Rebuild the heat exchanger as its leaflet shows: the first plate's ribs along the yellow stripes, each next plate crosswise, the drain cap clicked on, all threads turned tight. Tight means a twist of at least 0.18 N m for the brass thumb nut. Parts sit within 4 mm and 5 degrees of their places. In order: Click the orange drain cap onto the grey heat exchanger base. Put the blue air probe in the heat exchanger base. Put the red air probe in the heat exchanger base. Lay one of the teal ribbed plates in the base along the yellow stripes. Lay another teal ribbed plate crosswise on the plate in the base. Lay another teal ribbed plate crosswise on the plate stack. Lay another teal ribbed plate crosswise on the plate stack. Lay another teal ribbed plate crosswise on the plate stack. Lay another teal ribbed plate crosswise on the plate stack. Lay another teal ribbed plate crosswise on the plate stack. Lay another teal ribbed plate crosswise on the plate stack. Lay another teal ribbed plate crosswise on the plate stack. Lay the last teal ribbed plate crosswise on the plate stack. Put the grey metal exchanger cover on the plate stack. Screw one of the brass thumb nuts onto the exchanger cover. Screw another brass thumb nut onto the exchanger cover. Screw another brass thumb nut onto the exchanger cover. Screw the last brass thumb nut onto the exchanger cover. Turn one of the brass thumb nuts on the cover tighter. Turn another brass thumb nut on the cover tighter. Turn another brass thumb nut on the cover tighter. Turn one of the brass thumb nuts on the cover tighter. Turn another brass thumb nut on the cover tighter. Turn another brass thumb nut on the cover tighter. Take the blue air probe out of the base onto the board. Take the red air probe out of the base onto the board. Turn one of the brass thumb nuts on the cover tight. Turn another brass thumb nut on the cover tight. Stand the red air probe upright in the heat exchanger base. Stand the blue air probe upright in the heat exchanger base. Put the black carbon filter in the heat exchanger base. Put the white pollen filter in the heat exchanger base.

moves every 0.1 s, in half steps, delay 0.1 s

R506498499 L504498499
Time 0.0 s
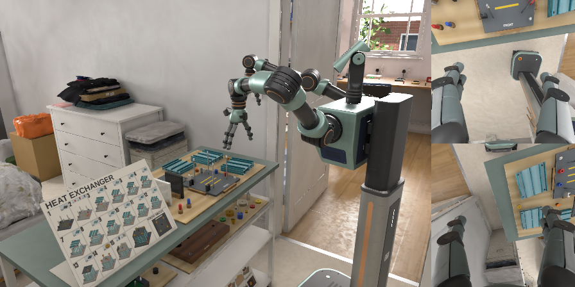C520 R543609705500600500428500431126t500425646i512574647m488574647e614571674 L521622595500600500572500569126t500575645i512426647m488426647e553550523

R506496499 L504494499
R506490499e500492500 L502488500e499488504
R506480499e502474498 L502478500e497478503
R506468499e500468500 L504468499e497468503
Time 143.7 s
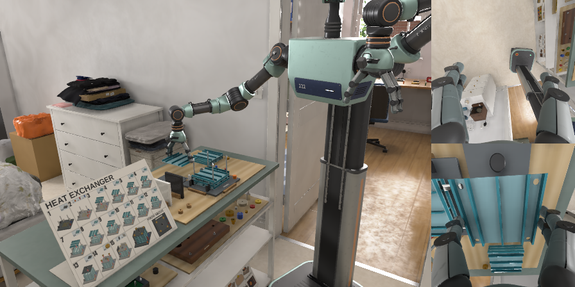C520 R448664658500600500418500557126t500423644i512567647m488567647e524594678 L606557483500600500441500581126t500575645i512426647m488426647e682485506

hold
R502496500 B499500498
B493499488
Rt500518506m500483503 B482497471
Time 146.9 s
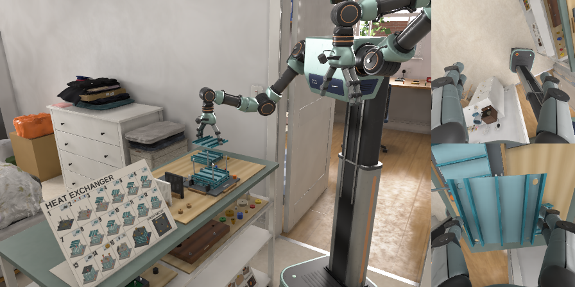C520 R487643663501600500424500565126t500422644i512566647m488566647e561604686 L592557509500600500464500593126t500575645i512426647m488426647e671485510

R504488370500490500500
R502498378500490500500
R503524413
R504542452498496502500
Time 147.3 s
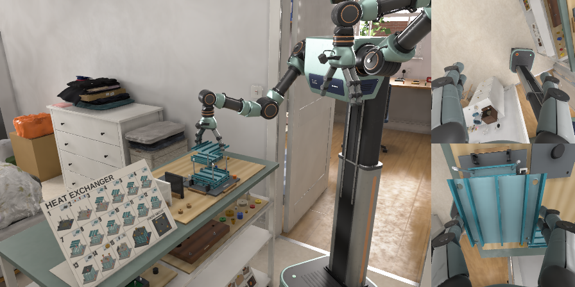C520 R488642635501600501419500559126t500422644i512566647m488566647e560602662 L592557508500600500464500593126t500575645i512426647m488426647e671485510

R503532486
hold
hold
hold
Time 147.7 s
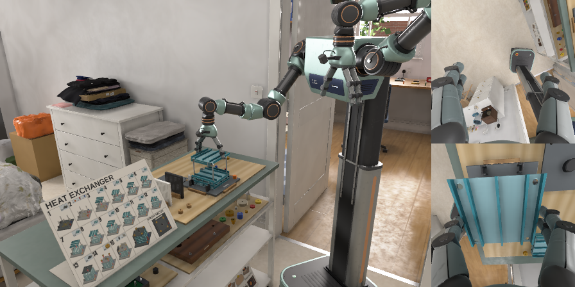C520 R488648628500600500418500558126t500422644i512566647m488566647e561602657 L592557508500600500464500593126t500575645i512426647m488426647e671485510

hold
hold
R502500502
R501500504
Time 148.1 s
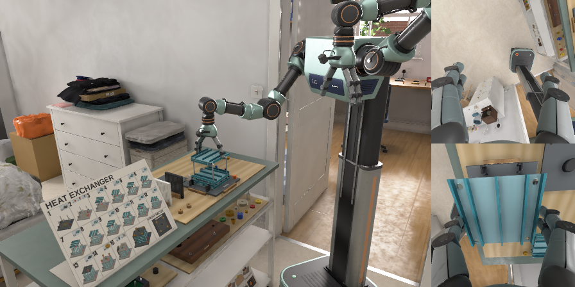C520 R488648628500600500418500558126t500422644i512566647m488566647e561602657 L592557508500600500464500593126t500575645i512426647m488426647e671485510

hold
hold
hold
hold
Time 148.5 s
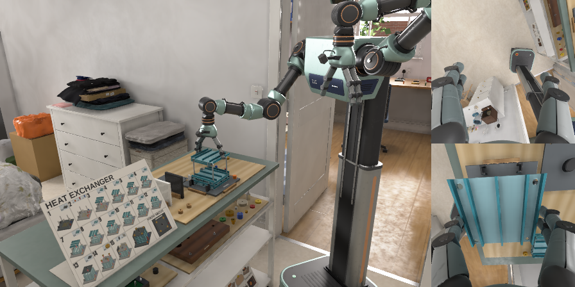C520 R488648629500600500418500558126t500422644i512566647m488566647e561602657 L592557508500600500464500593126t500575645i512426647m488426647e671485510

R501498504
R498498508
R496500507
R497500505
R499502504
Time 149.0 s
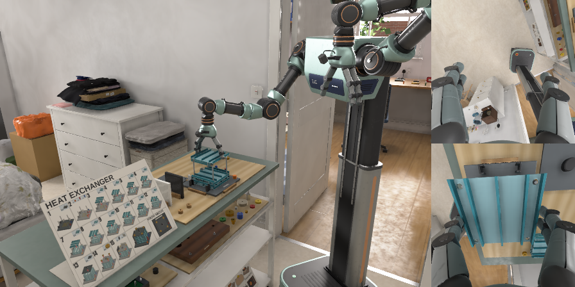C520 R487648629500600500418500558126t500422644i512566647m488566647e561602658 L592557508500600500464500593126t500575645i512426647m488426647e671485510

R502506502
R503508503 L503498503
R503508503
R502508502
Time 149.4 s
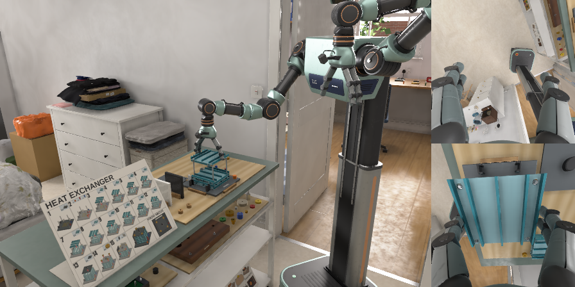C520 R487650630500600500418500558126t500422644i512566647m488566647e561602658 L592557508500600500464500593126t500575645i512426647m488426647e671485510

R502510502
R502510502
R502510502
R502506502
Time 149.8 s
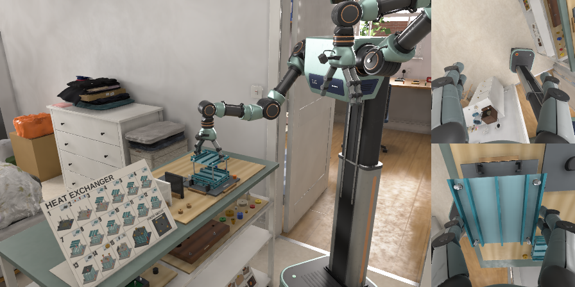C520 R487653630500600500418500558126t500422644i512566647m488566647e561602658 L592557508500600500464500593126t500575645i512426647m488426647e671485510

hold
hold
hold
R503518503
R503540503
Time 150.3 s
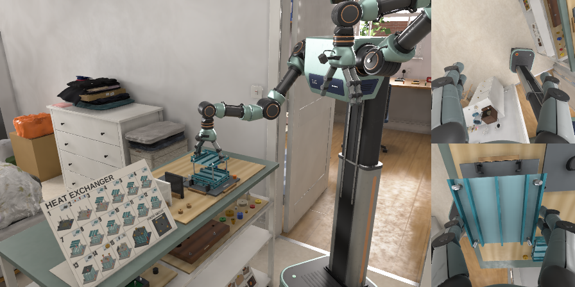C520 R487654630500600500418500558126t500422644i512566647m488566647e561602658 L592557508500600500464500593126t500575645i512426647m488426647e671485510

R502558502
R500560502
R502552502
R502538502
